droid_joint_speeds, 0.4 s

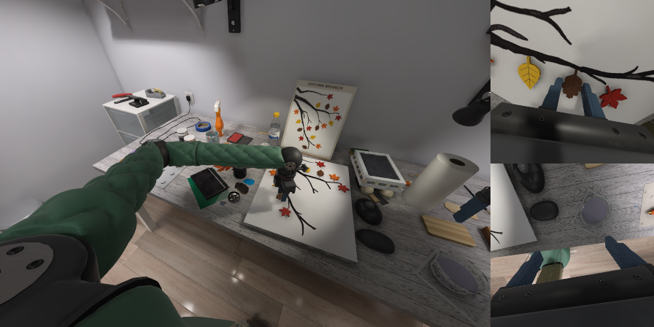R joints 125 83 -117 133 98 -93 50, 523 -424 1040, 0 0 -100, 0 -100 0, 110. L joints 66 36 -82 115 70 -92 17, 643 47 797, 1 0 -100, -87 -50 0, 35. Torso joints 631. Base. Head 21 41. Camera 139 27 1398, 70 27 -66, 35 -93 0

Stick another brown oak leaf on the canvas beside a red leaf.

[0.00, 0.00, 0.00, 0.00, 0.00, 0.00, 0.00, 0.00, 0.01, 0.00, 0.01, -0.01, 0.03, 0.00, -0.03, 0.59, 0.000, 0.000, 0.000, 0.000, 0.00, 0.00]
